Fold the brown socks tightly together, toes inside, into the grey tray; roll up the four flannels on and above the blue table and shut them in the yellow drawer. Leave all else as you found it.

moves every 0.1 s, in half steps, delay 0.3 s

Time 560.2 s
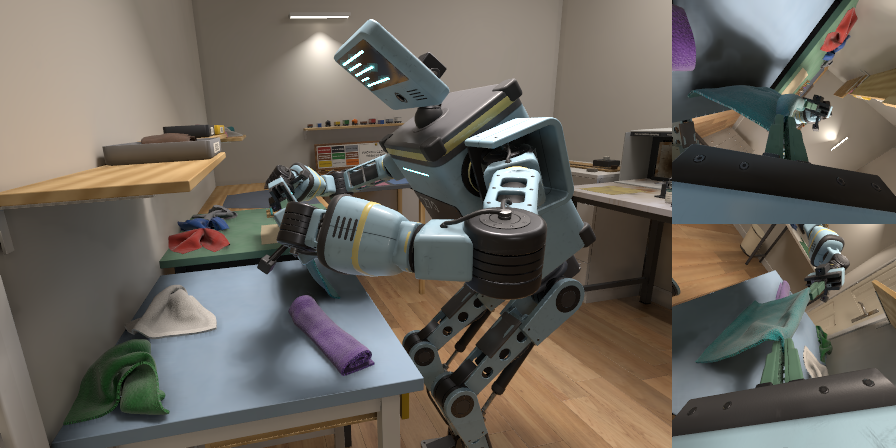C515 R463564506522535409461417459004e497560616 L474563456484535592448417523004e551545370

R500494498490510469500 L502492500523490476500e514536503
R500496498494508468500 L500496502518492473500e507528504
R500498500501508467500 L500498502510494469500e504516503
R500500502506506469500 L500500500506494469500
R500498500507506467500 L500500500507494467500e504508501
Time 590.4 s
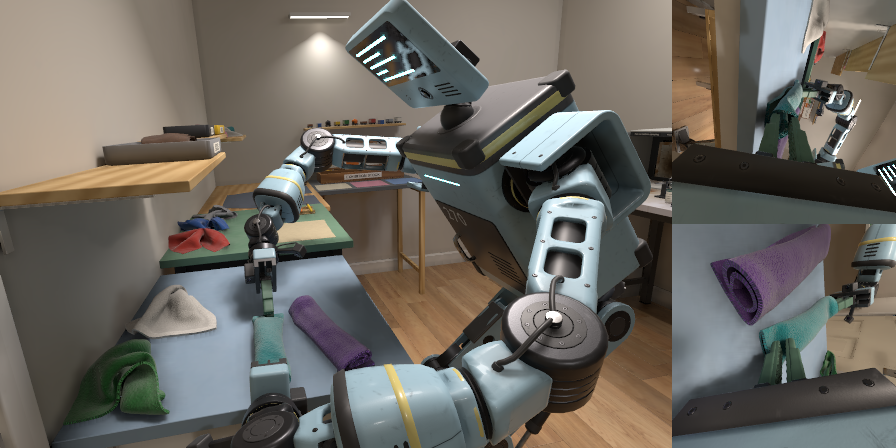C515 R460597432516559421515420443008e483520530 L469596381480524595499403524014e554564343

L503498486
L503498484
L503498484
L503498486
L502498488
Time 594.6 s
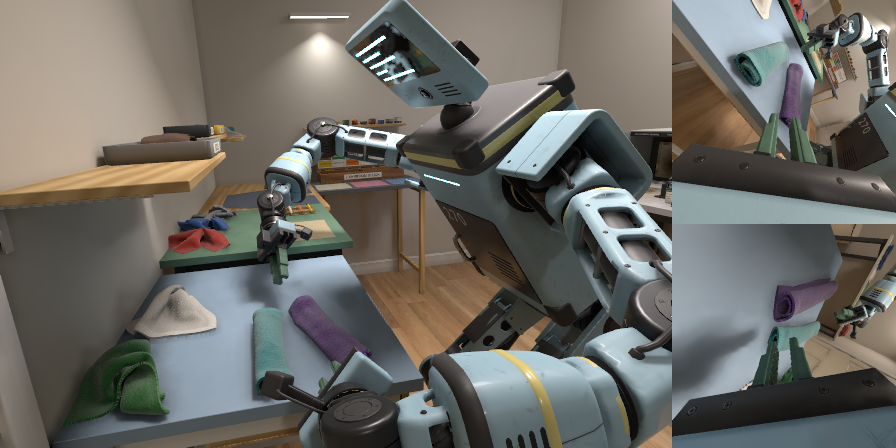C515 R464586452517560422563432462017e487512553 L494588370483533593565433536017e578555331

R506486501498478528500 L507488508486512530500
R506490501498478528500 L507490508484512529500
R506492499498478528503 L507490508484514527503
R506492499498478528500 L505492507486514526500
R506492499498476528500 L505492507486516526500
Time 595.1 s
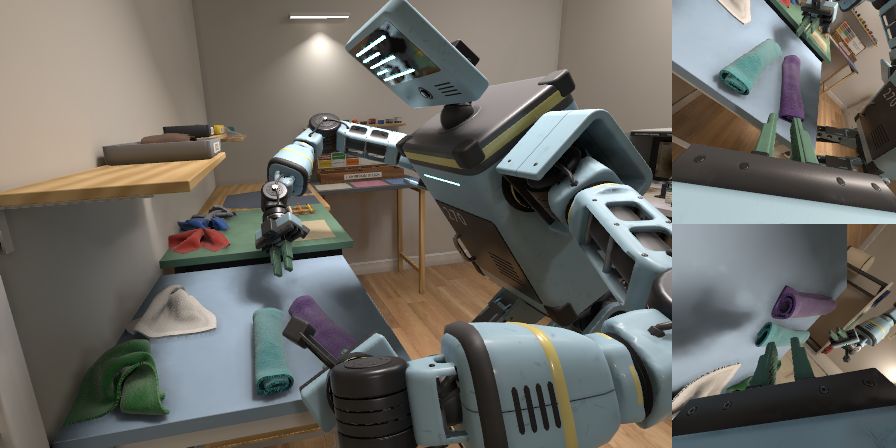C515 R465582453516563424586452479020e488509554 L496584371483542589584459535020e582552329

R508494500499474526500 L507492508487518524500
R508494500501474525500 L505492507487518522500
R508494500501476525500 L504494509489518522500
R508494500500474527503 L504494509487518524503
R508496500501474525500 L505492507487518522500
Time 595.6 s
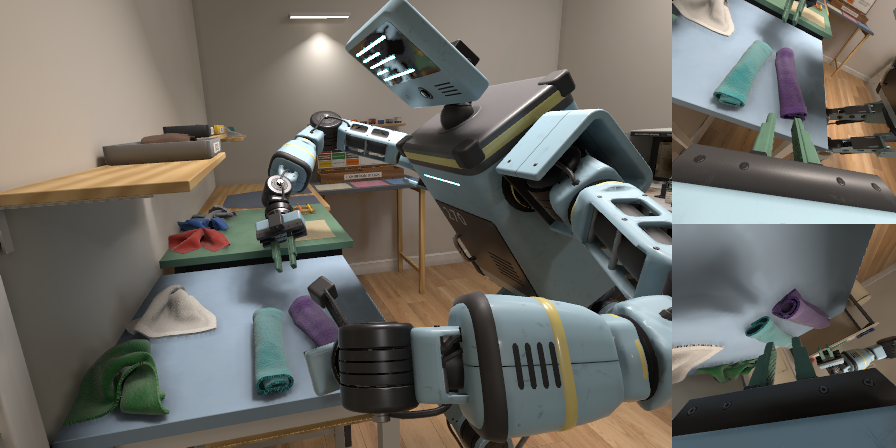C515 R467580453516566426597477501023e489508555 L498582373484550585596487525023e584550329

R507494497501474525500 L505492507487518522500
R507496497500474527500 L504494509487518522500
R507496497500474527500 L504494509487518524500
R507496497501474525500 L504494509487520524500
R507496497501474525503 L502494509487520522503
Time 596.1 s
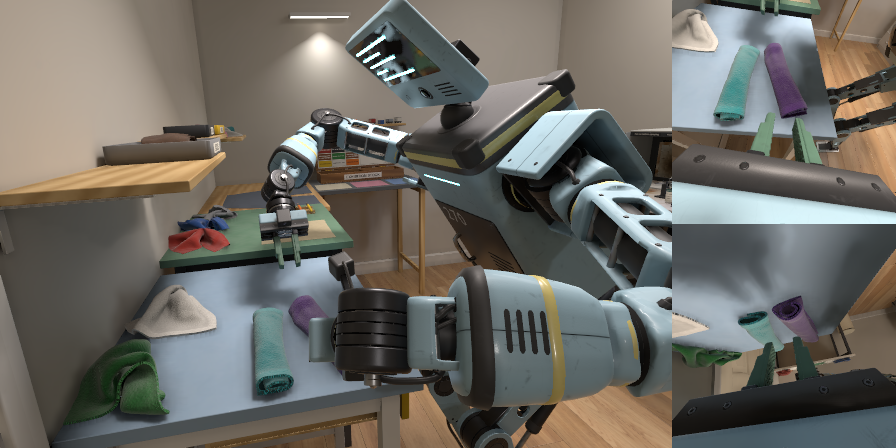C515 R469578453517570431597501525026e489506554 L499580376487557581599510509026e583549328

R507496497501474525500 L502496509487518522500
R507498495501474525500 L502496509487518522500e505490497
R507498495501474525500 L503496507489518522500
R507498497499476526500 L503498507487518522500
R505498497499476526500 L502500509487518522500
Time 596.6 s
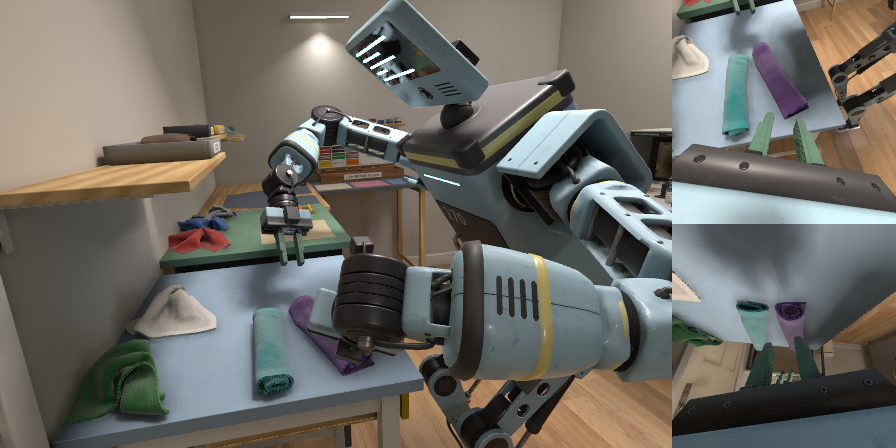C515 R471577452516575436584523548029e490503553 L500578378488564576594531488029e583548328

R505500497501474525503 L502500511487520524503
R507502495501472523500 L502500509488520520500
R507502495502470521500 L502500509488522518500
R507502497502470521500 L502502511488524516500
R507502497502470521500 L502502511489524514500
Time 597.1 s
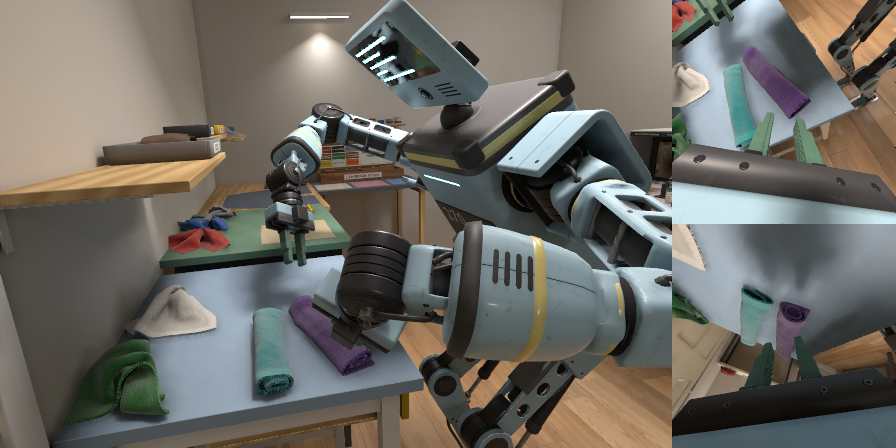C515 R473577451513578439562541566032e490502551 L501578381487570570582548468030e584547328

R507502495502468519500 L502502509489522514500
R508500493502470519500 L502502509487522514500
R508502493502470519500 L502502511487524514500
R507502495502468519503 L502502511489524514503
R505504495502470519500 L502500509489524514500
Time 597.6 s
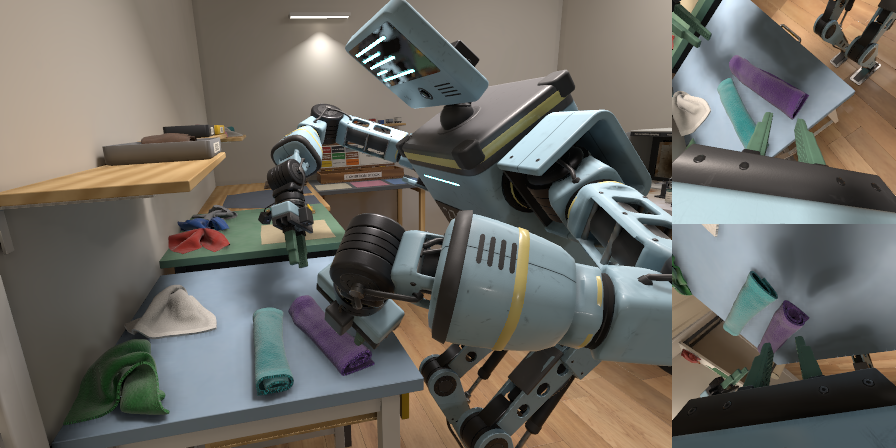C515 R475577450514582444531550581032e489503549 L501578383490576565564554446032e581548328

R506502493502470519500 L502500509487524514500
R508502493502470519500 L502502511488524516500
R505502495502470519500 L502502511489524514500
R506502493502468521500 L502502511487524514500
R506504493502470521500 L500502510489524514500
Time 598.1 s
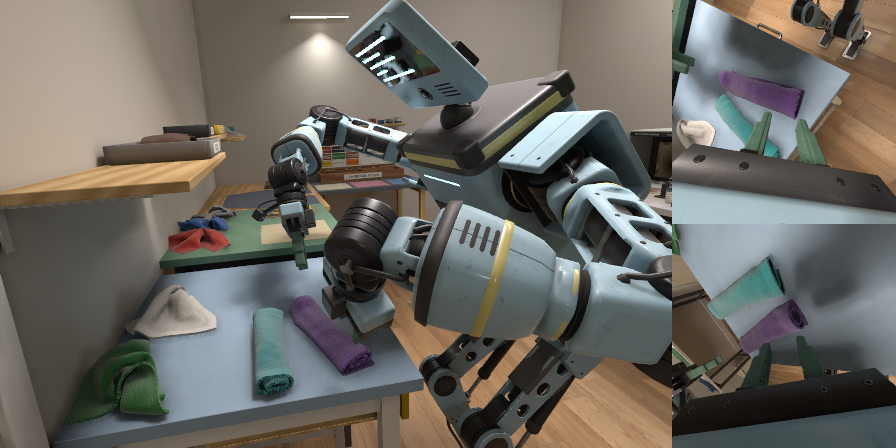C515 R477578448515585450497551586035e488503546 L502578386493582557542554427035e577549329

R506504493502470519500 L500502510489524514500
R504502493502468519503 L502500511488522516503
R504504493502468519500 L502500511488522516500
R506504493502470519500 L500500510487524514500
R506504493502470519500 L500502510487524512500
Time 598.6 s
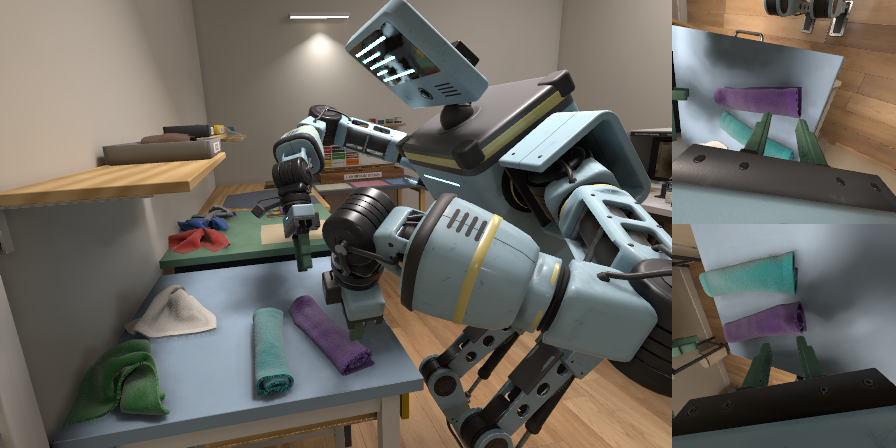C515 R479578446512589456463546581035e488503542 L502579388494587549517550415035e573550330

R503502495502468519500 L500502510487524512500e489498502
R503504495503468517500 L502502509487526512500e487496503
R506506493503468515500 L502502511488526510500e483500505
R504506493501466513500 L502506511488524508500
R504506493501466513500 L500506510486524507500
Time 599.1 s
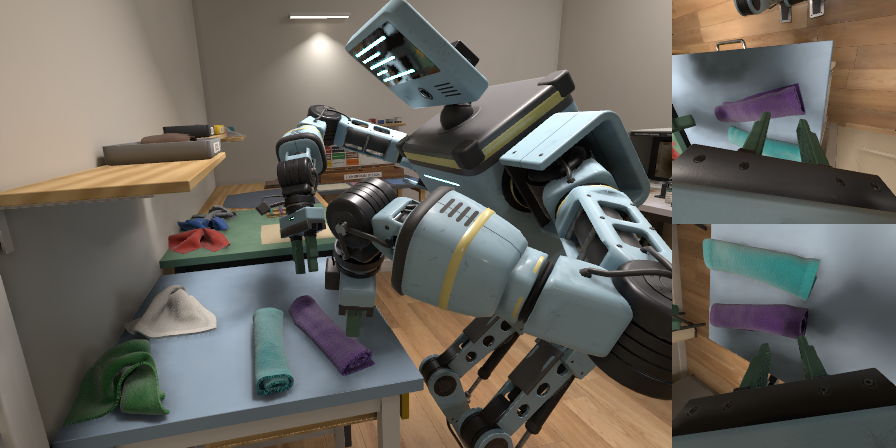C515 R480579444508591460433535566038e487503539 L502579391492591541491540409038e570551331

R504506493503466515500 L500506510486526507500
R506510493503466515500e499500484 L500508510486526507500
R506510493501466513500e499500484 L500510510486526507500
R504510493501468513500e499502485 L499510512488526510500
R502512492503468515500e497508483 L500512510488526510500
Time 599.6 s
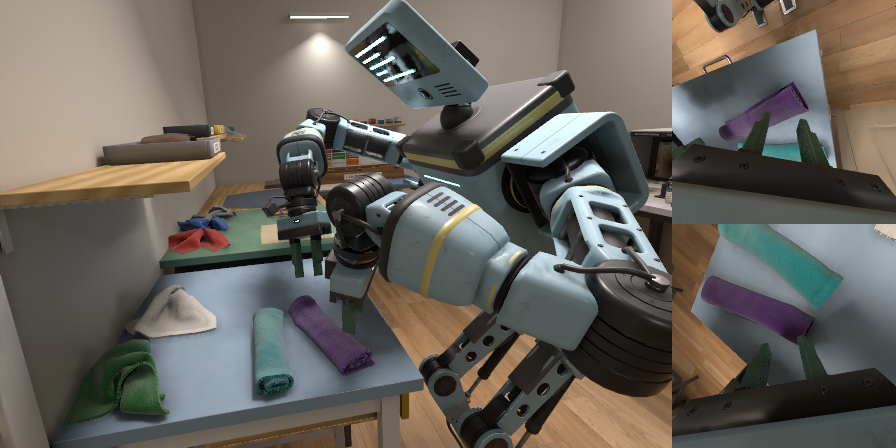C515 R481581442507594465410521539038e487505534 L503581394494595530463526411038e564551333

R504512493503466515500e497510485 L500512510486526507500
R504512493501466513500e499506487 L500512510486524507500
R502512492501466515500e499506485 L498512512486524507500
R504512493503466515500 L498514512486526507500
R504514493503468513500 L498514512488526510500
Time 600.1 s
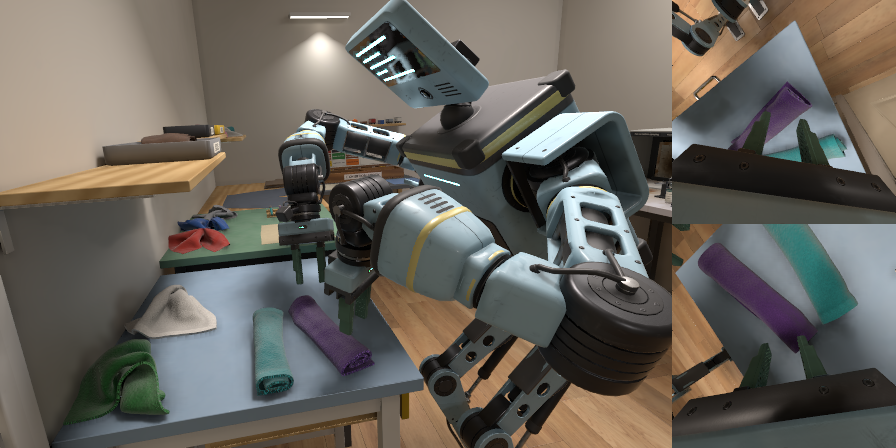C515 R482584440506595469401510511038e486507531 L503584397492598520442513419038e561552335

R502514492501468513500 L500514510488526510500
R502514490501466515503 L499516512486526507503
R502514490503466515500 L498516512486526507500
R502514492503468513500 L498514512488524508500
R501512494502474511500 L498512510491520506500
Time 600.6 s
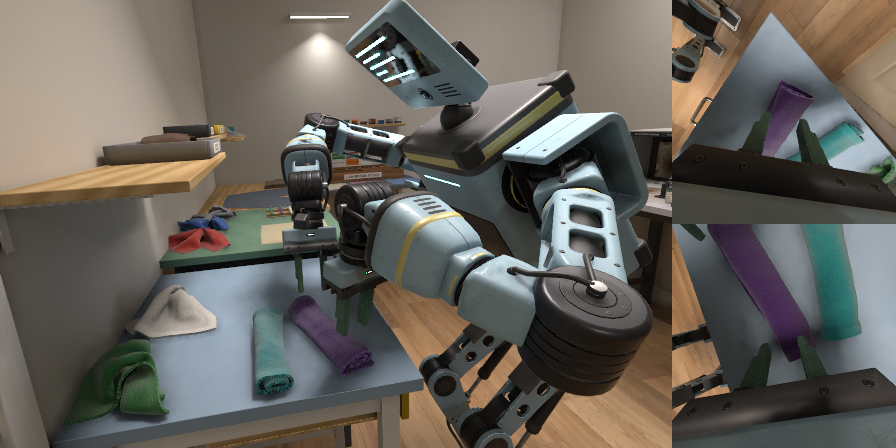C515 R483588438503596472402497480038e486509527 L502587400488599511424498435038e557554337

R501508496500482508500 L499508506493514505500
R500504498501490504500
L500502502
L500500500500500500500
L500500500
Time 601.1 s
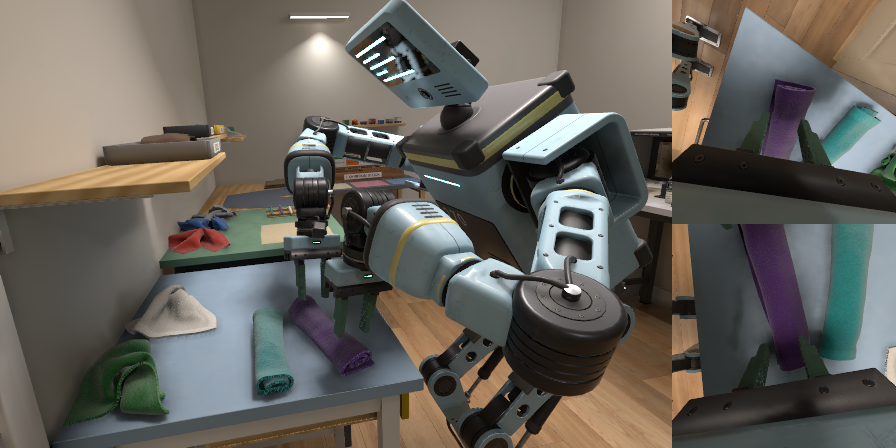C515 R483591436499596474412487454041e486511524 L502591403483599503413487452041e554556340

hold
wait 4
R500504502 L500506500
R500512502 L500512500
R500520500 L500520500
R500524498 L500526500
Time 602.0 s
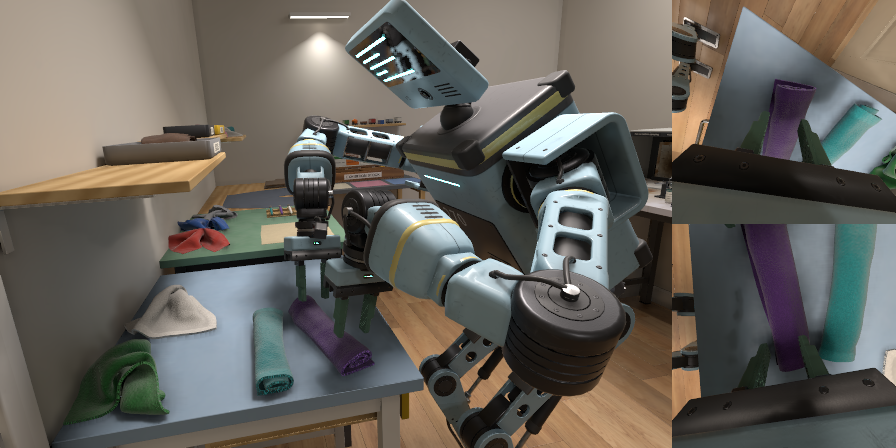C515 R483591436499597474413486453041e486511523 L502591403483599503413487453041e554556340

R500526500498498500500 L500528500
R500526500 L500526500
R500522500 L500520500
R500516498e501498494 L500514500
Re502496492 L500508500
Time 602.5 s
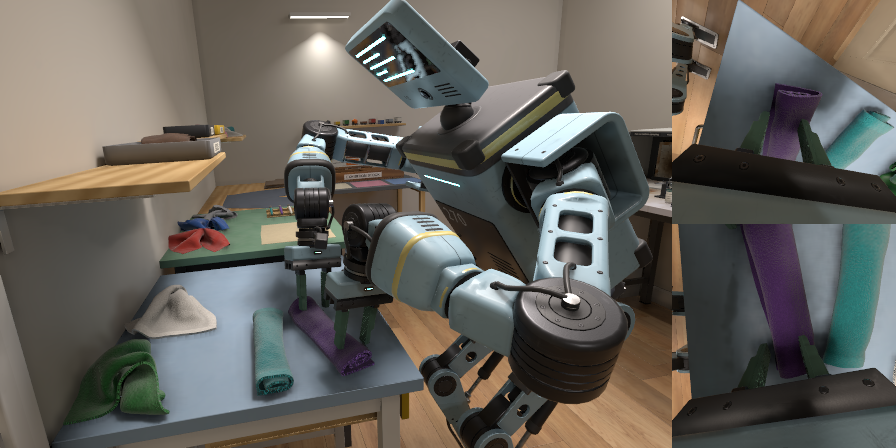C515 R483598436499596473413486453041e485515523 L501598403483599503413487453041e555559340

hold
hold
hold
R500502500500500500496 L498502500500500500497
R498502500500500500491 L498502500500500500491
R496502499 L496502499
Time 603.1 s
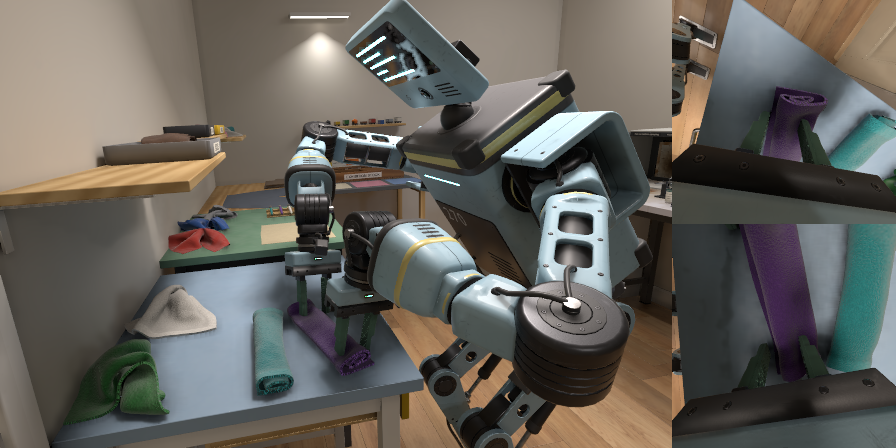C515 R483599436499596473413486453041e485515522 L501600403483599503413486453041e556559340

R496502499502500500495 L497502497500500500490
R497502497 L497502497
R497502497500500500490 L497504497500500500497
R495502497500502500490 L495504497
R494504499500502500497 L495504497498500500492
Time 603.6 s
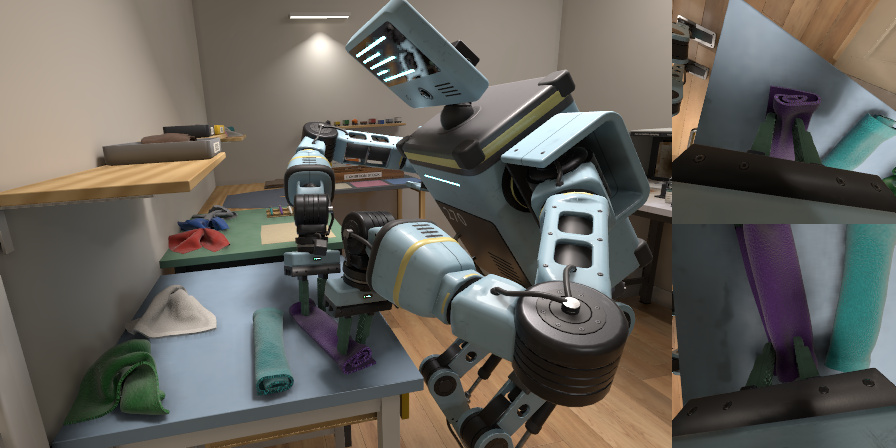C515 R483599436499596473413486453027e485515522 L501600403482598503413486453023e556559340

R494504499 L495504497
R494504499500500500492 L495504497500500498495
R495504497502500500492 L495504497
R494506499 L497506497500500500497
R494504499 L497506497
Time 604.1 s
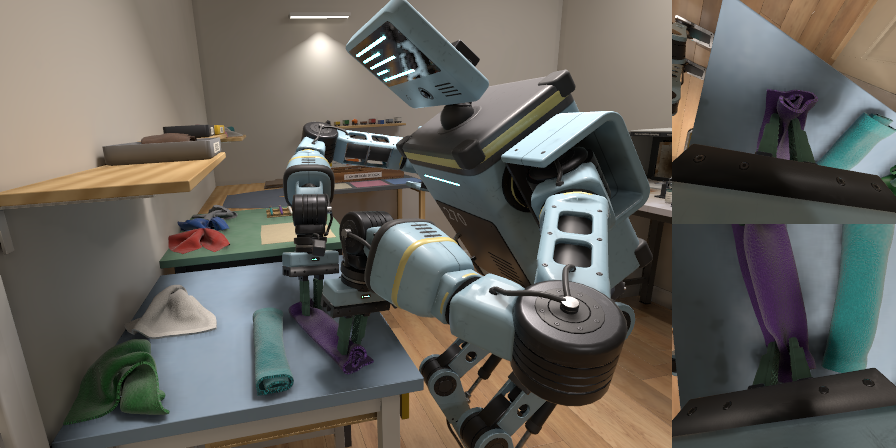C515 R482599435498596473413485453016e485515521 L500600402482598502413485453015e555559340

hold
R496506499
L498506498500500498497
hold
hold
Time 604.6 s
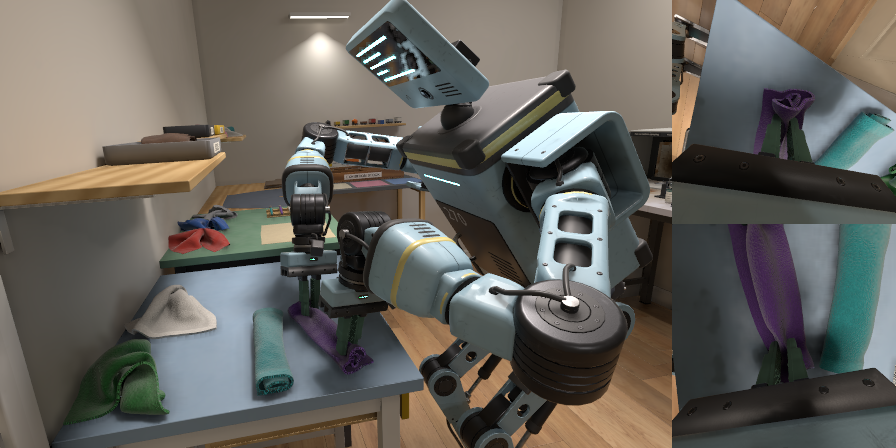C515 R481599435498597474413486453011e485515521 L499599402482598502413485453010e555559340

hold
R496494499 L498494498498500500500
R494480499 L497480497
R494464499 L496464499
R496450501500502498500 L496450501
R501444506501504496500 L496446507500504498500
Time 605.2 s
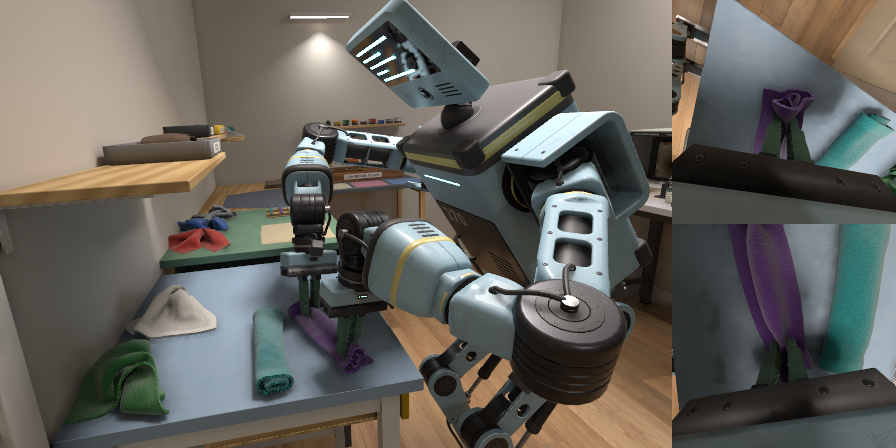C515 R481598435498597474413486453011e485515521 L499599401483598502413486453010e555559340

R503448515501506496500 L498448512503508495500e476474505
R506452522501508496500 L498450518503508495500e471472510
R508454528503508495500 L499454526503508497500e469468512
R511460537503508495500 L500460531501508496500e469462510
R510466541501508494500 L499466535501508494500e467460513
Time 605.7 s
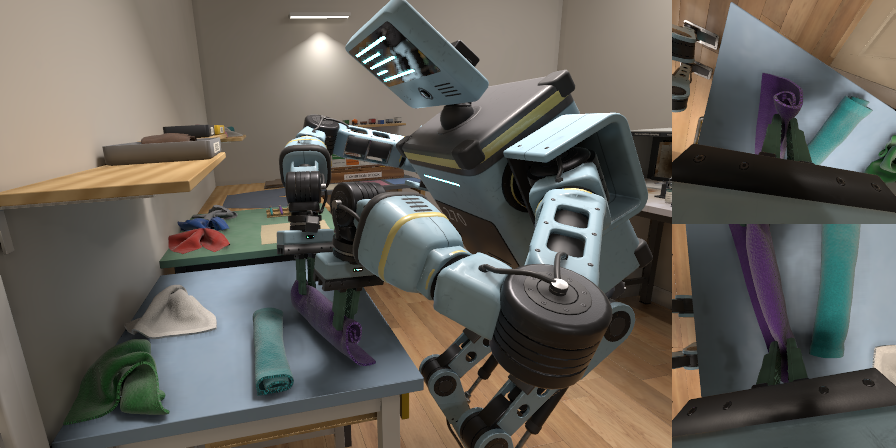C515 R480586436500597475411488455010e486509524 L498586402485599503411488456010e550554341

R506474548501508494500 L495474542503508495500e465468519
R503484552503508495500 L492484547503508495500e462478527
R503490554503508497500 L492490549501508494500e461488531
R501492555501508496500 L491490551501508496500e460484532
R499492555501506496500 L491492551500508498500e462476533
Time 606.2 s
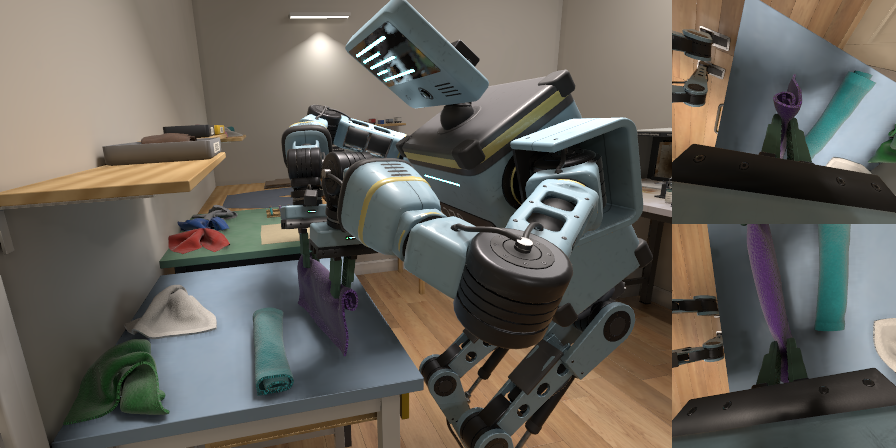C515 R482576446502597476408493462010e487503535 L497576411489599506408493462010e541544345

R499494555503506497500 L491494553502508498500e464480535
R499494553501506496500 L491494553503506497500
R499496555501506496500 L489496553503506497500
R499496555503506497500 L489496553501506496500
R499498555503506497500e517496546 L491498553501508496500
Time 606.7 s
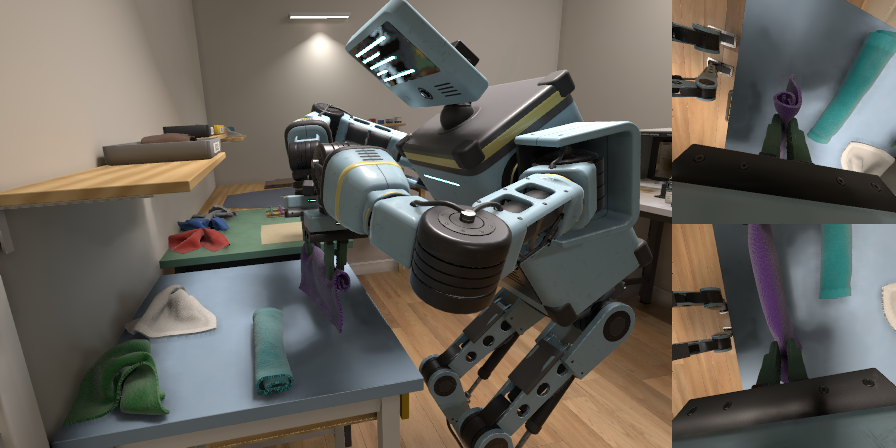C515 R482573463504597478405497469010e490502552 L494574427494599508405496469010e529539356

R497498554501506496500 L491500553
R499500555501506496500 L491500553502506498500
R499502555501506496500 L493502554501506496500
R497504554501506496500 L493504554501506496500
R497506554503504497500 L493506554501504496500
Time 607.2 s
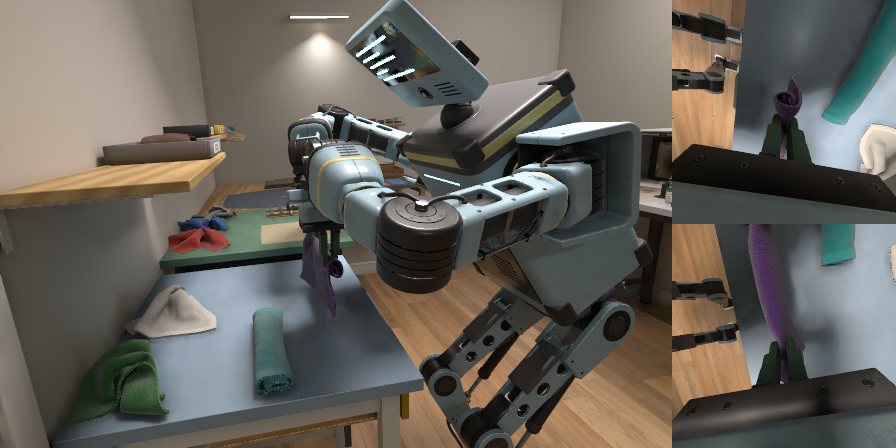C515 R482572476506597478404500473010e494502563 L492573440497600509404499473010e522539366

R499508553503504497500 L493506554501504496500
R497510554501504496500 L493510552503504497500
R497510553501504496500 L493512552502504498500
R499510543 L493510542500504498500
R498506530500502498500e513520525 L496506530
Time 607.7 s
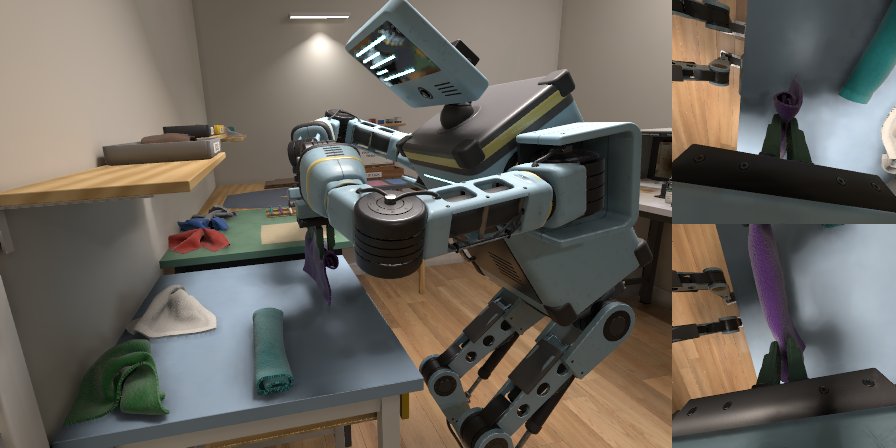C515 R481574491508597479403503478010e499506576 L490574455501600510403503478010e515539379

R499504516e505520513 L497504514
R499502504e501508504 L499500504e500496500
Le501494496
hold
hold
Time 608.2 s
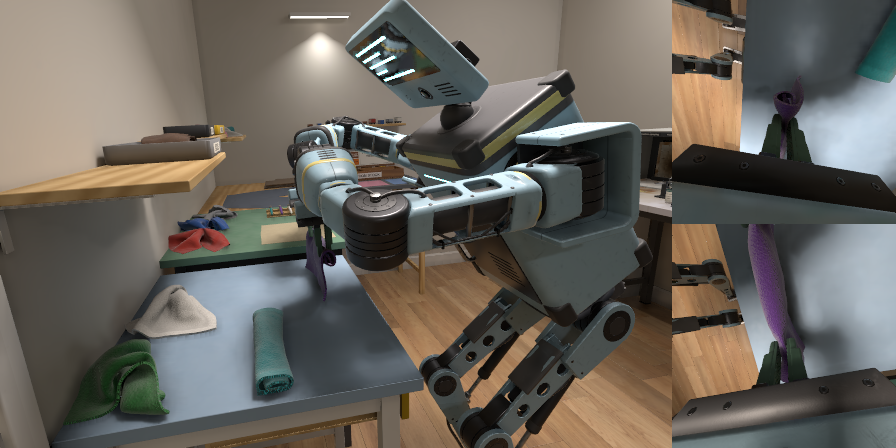C515 R481576501510597479402505480010e504511584 L488576464502599510402505480010e512540388

L500500500500500498500
hold
hold
R496504499500500498500 L496504499500502498500
R490508498501500496500 L488508498501502496500
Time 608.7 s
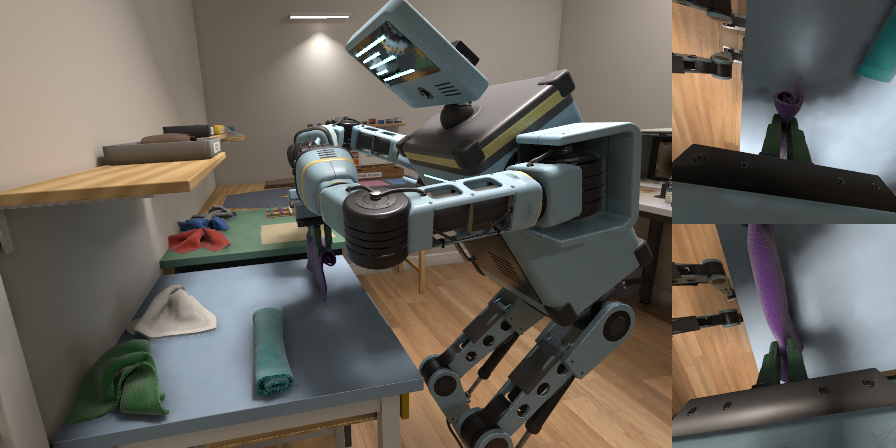C515 R480576501510597479402505480010e504511584 L488576464503599511402505480010e512540387

R482514496501500494500 L482514496501500494500
R477520495502500492500 L477518495502500490500
R474522497502500490500 L475522495502500490500
R474522497502500490500 L475522495504500491500
R475522495502500490500 L477522495504500491500
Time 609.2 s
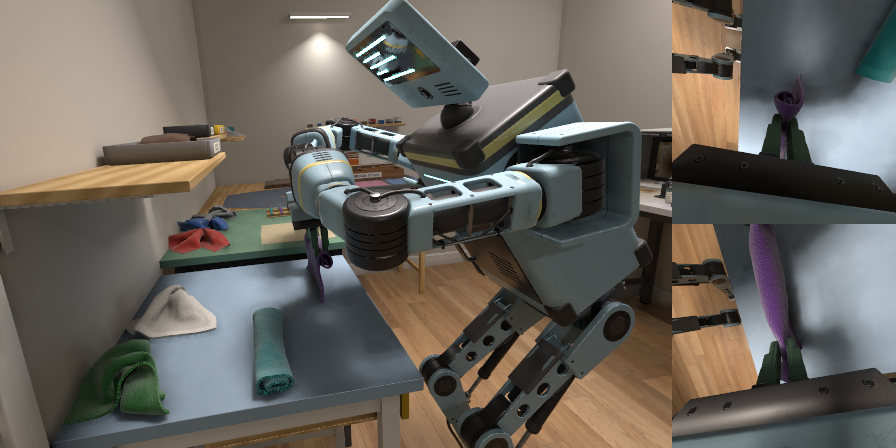C515 R478578501513597480402509480010e501512582 L486578464506599511402509480010e512541388

R477522495502500490500 L477522495502500490500
R477522495502500490500 L475522495502500490500
R477522495502500490500 L475522495502500490500
R475522495502500490500 L477522495502500490500
R475520495502500490500 L477522495502500488500
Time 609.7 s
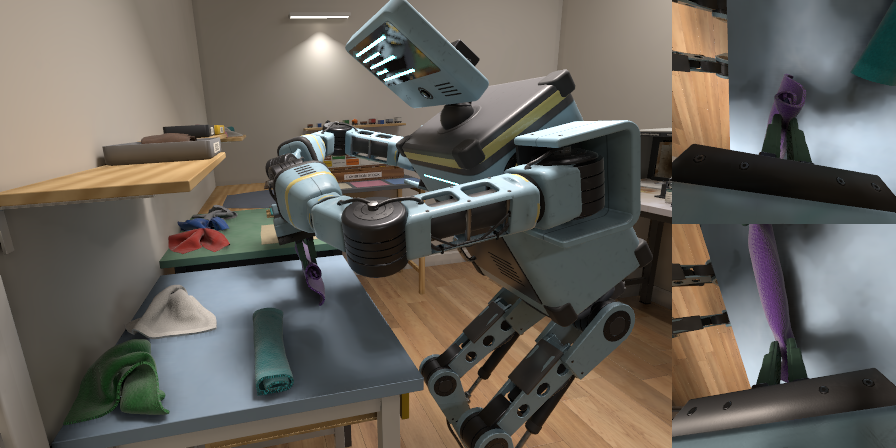C515 R471584499522596481404518480010e496516575 L479584462516598514404518480009e512544391

R475520495502500488500 L475522495502500488500
R474520497502500488500 L475520495502500490500
R475520495502500490500e483512466 L475520495502500490500
R475520495502500490500e482512461 L475520495502500488500
R475520495504500489500 L475520495502500488500
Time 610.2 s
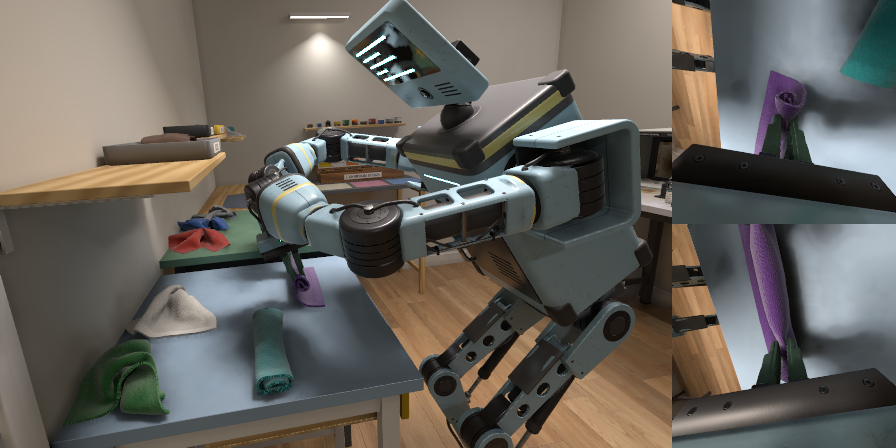C515 R464590498532593483406528480010e491520567 L472590461525595516406528481009e511546397

R474520497504500489500 L475518495502500488500
R478516495502500490500 L478516495502500490500
R484512497502500492500 L486512497500500492500
L492506498
R498502500
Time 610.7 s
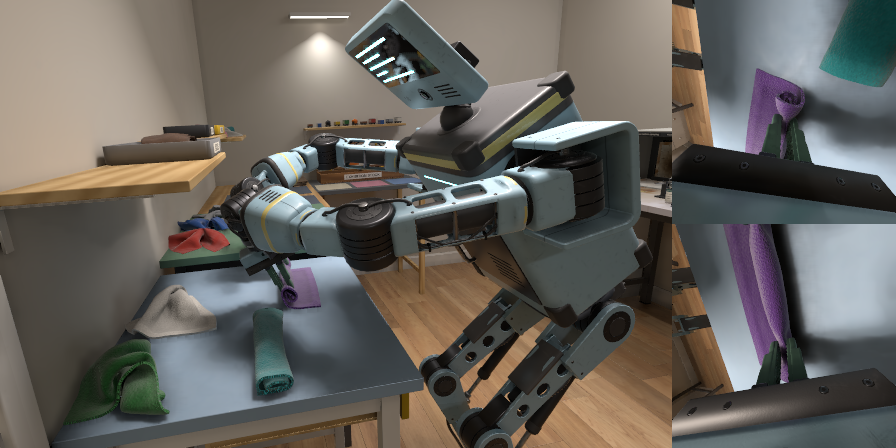C515 R458595496540591486409537481010e487524559 L465595459535592518409538481009e510547406

L500502500500500500500
hold
hold
hold
R498500502 L498500498500500500505
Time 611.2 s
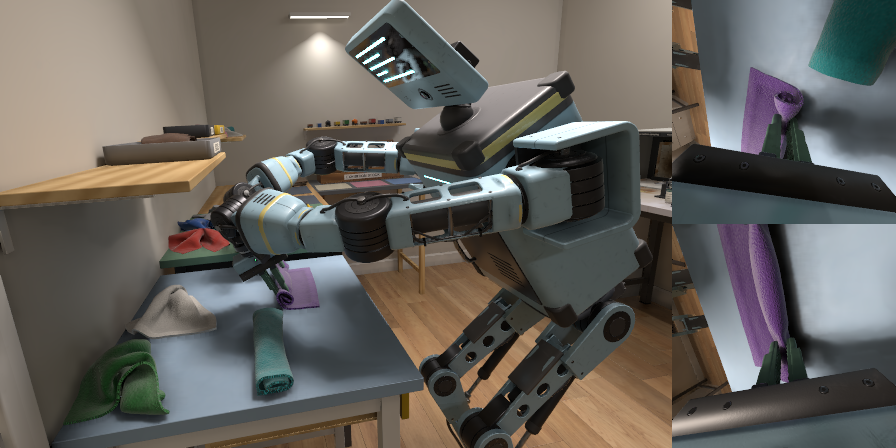C515 R455597496543589487410540481010e486526555 L463597459538591518411541481009e510546411

R496500501500500500510 L497500497500500500511
R496500499 L494498499
R494500499498502502516 L494498501502500502508
R492498498 L494496501501500504500
R492496498499500504508 L492496498499500506508
R490494498499498506500 L490492498499500506500
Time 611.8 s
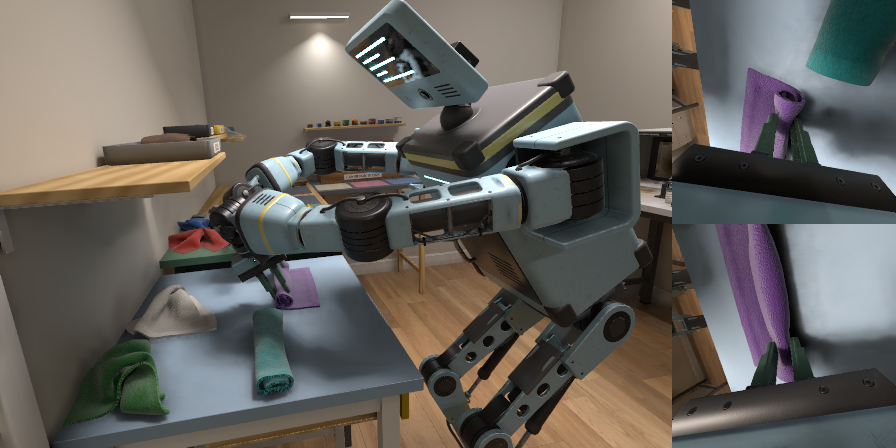C515 R455597496543589486410540481027e486526555 L462597459537591518411541481027e510545412

R490488498498500508503 L491488496498500508503
R494480499498500512500 L494480499498500512500
R500472500497500514500 L500474500497500514500e499484465
R506466501497500516500 L506466501497500516500
R512466502497500516500 L512464501497500516500
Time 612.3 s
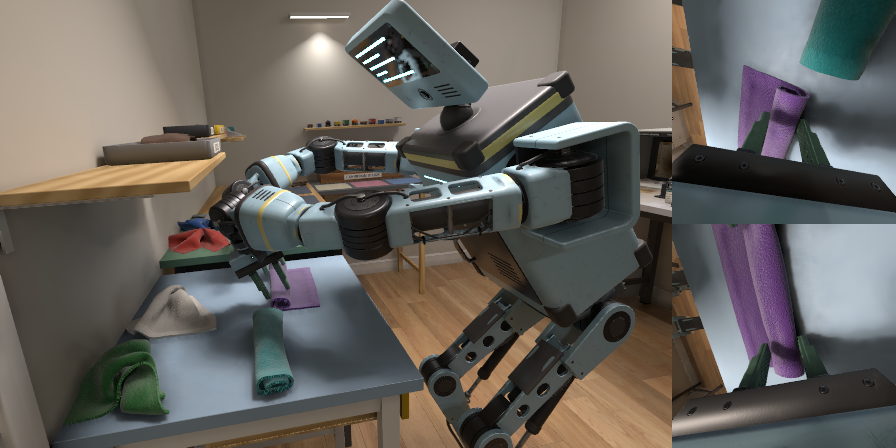C515 R452595496538591485408535481039e486524556 L460595458531593518408535481039e510544409

R522478505496500518500 L522476505497500516500
R529488506496500520495 L529488506496500518495
R535496507497500516500 L535496507497500516500
R537498508497500514497 L537500508497500514500
R539500508497500514500e523488538 L539500508497500514500
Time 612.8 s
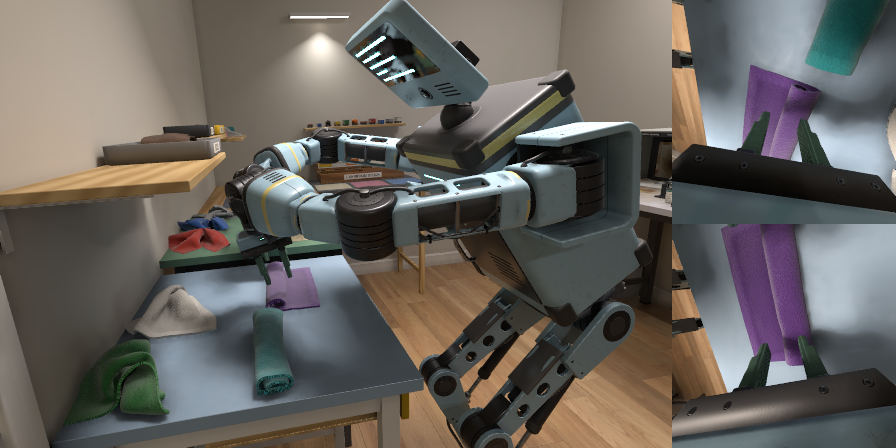C515 R455587496525595482404521480039e490518564 L463587459518597515404521480039e510541400

R539502508498500512500e523488536 L537500508498500512497
R538504506498500510500e520494531 L537506508498500510500
R535512507498500508500e515502524 L537514508498500508500
R533520507499500506500e512502519 L533518507499500506500
R529524506499500504497 L529524506499500504500
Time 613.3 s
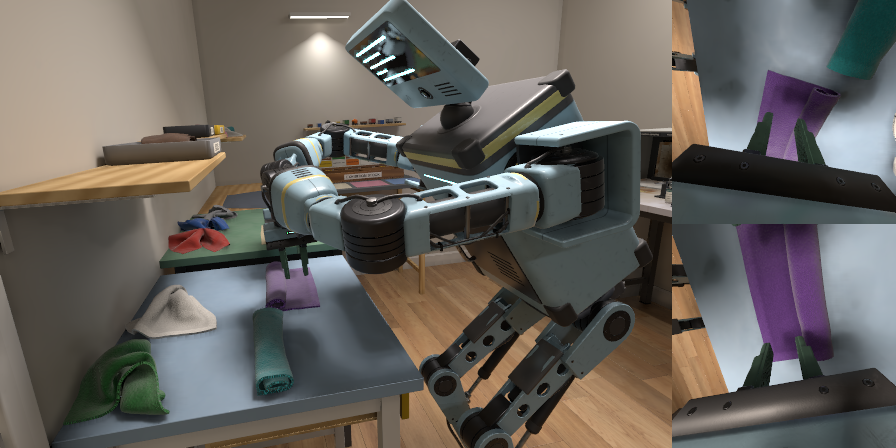C515 R465587498511597479402507480033e496515576 L473587461504599512402507480031e512543390

R523522505499500504497 L522522505
R516518503 L516518503500500502500
R508510502 L508510502
hold
hold
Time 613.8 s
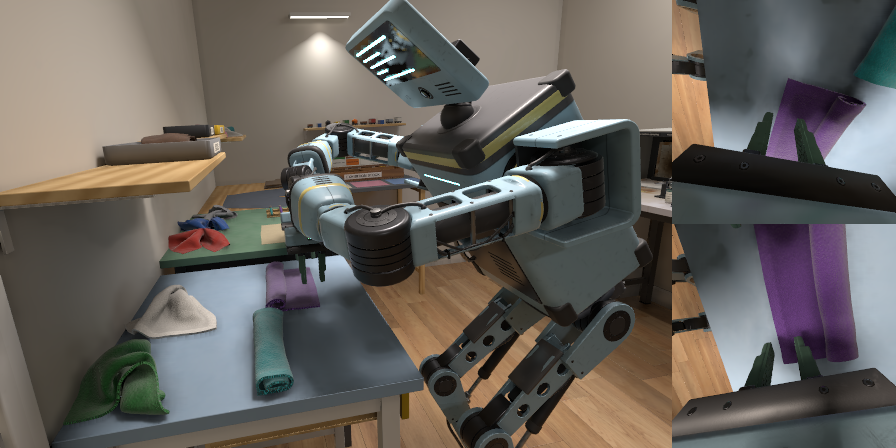C515 R474592500505597478402501480030e499516581 L481592463499599511402501480031e513546387

hold
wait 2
R498504498 L498504500
R499510496 L496510499
R497518495 L496518499
R497524497500500502500 L497522497
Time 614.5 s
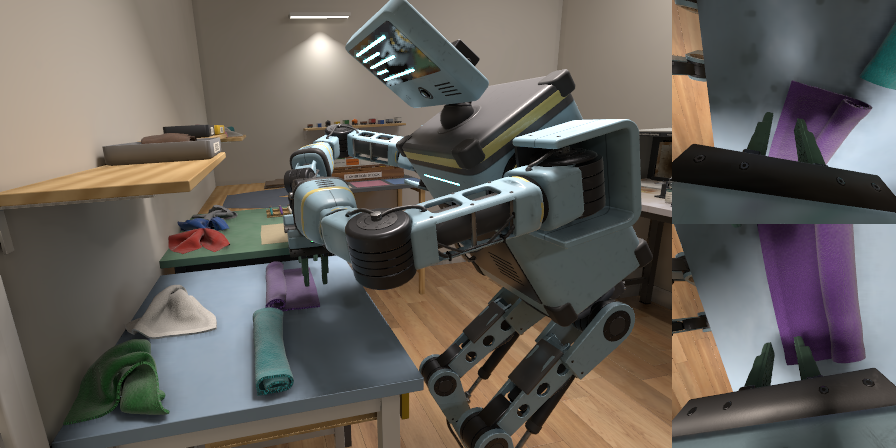C515 R474593500505597478402501480030e499517581 L482593463498599510402500480031e514547386

R498526500 L498524498
R500524500 L500524500
R500518500 L500520500
R500514500 L500514500
L500508500
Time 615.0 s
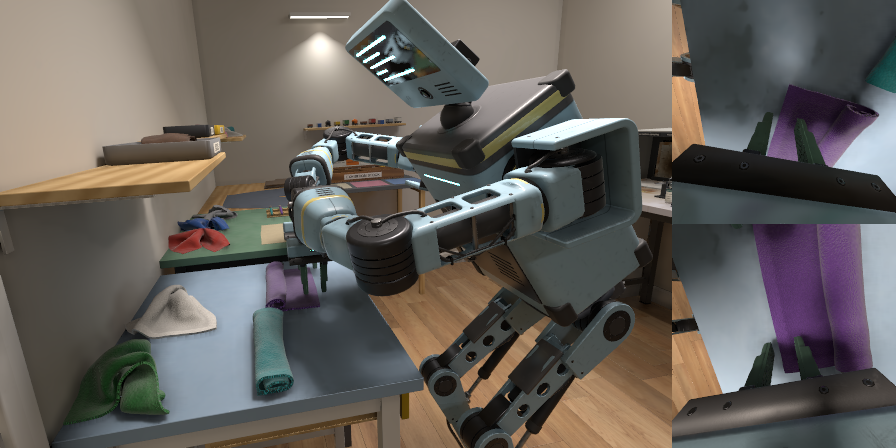C515 R474599499504597478402500480030e498519580 L481599462498599510402500480031e514549386

hold
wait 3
R500502498 L500502500
R500504498 L500504500
hold
R500504500 L500504500
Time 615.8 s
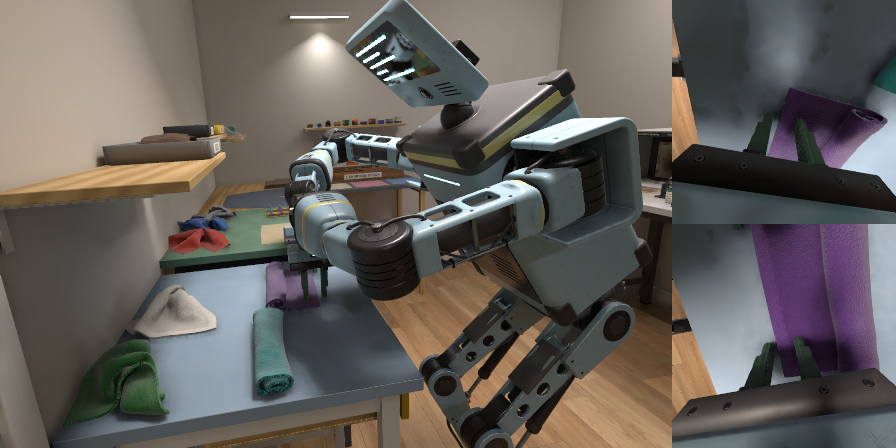C515 R474601499504597478402500480030e498520580 L481601462498599510402500480031e515551387

hold
L500504500
hold
R500504500500500500497 L498504500500500500495
R498504500
R498504500500500498493 L498504500500500500494
R498502500 L496504499
R498504500502500500493 L496502499500500498493
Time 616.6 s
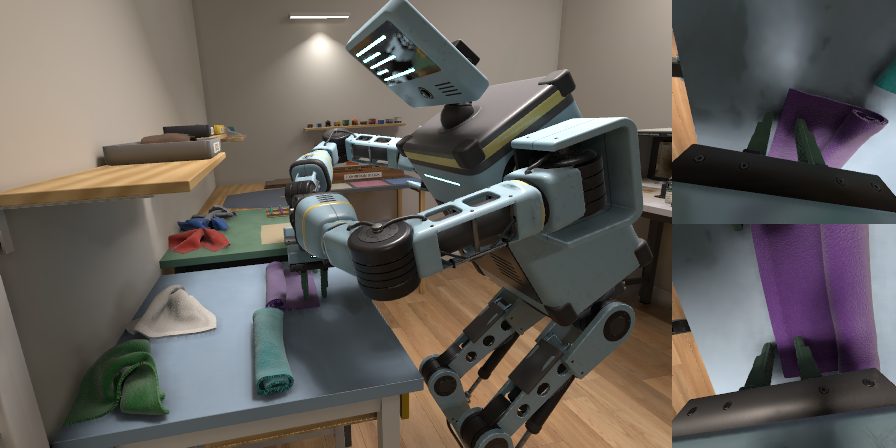C515 R474601499504597477402499480029e498520579 L481602462498599510402500480028e515552387

R496504499 L496504499
R496504499500500498497 L498504500500500500497
L496502499
R496502501500500500497 L496504499500500500496
R496504501
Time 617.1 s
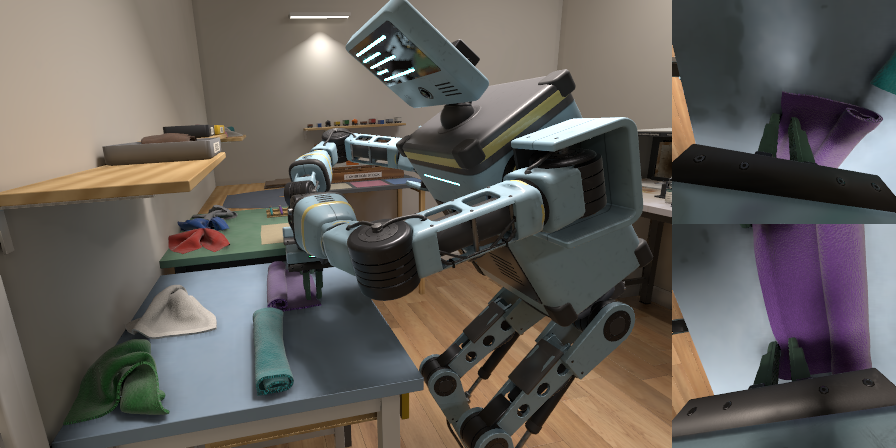C515 R473601499504598478402499480015e497520579 L480602462498599510402500480015e515551387

R496504499500500500497 L498504500500502500497
R496504499 L496504499
R496504501 L496504499
R496504501 L496504499
L496504499
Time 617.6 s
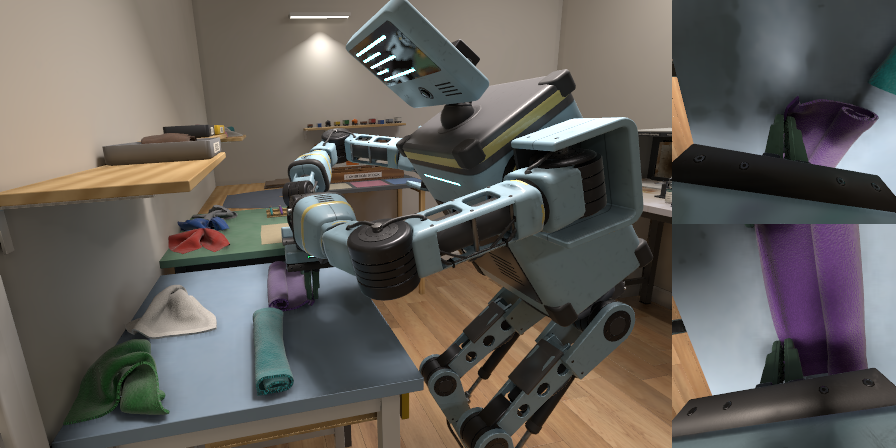C515 R472601498504597478402499480004e497521578 L480602462497599510402499480004e515551387

L496502499500498498490
hold
L498504500500500500500
hold
hold
